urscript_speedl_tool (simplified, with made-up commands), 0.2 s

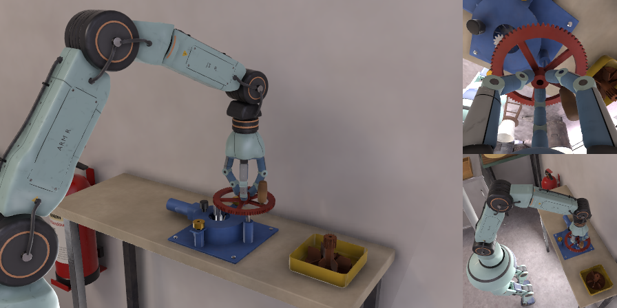R 32 471 1107, 0 100 0, 82 0 -57, 19, tips 0 -17 146, 14 9 146, -16 9 147. Base. Camera 606, 0 32 95, 100 0 0

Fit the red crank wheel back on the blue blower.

speedl(in_tool([0.001, 0.037, 0.042, 0.00, 0.00, 0.00]), a=5)
rq_move(247)
set_thumb([0.000, 0.000, 0.000])
set_index([0.000, 0.000, 0.000])
set_middle([0.000, 0.000, 0.000])
set_base([0.000, 0.000, 0.00])
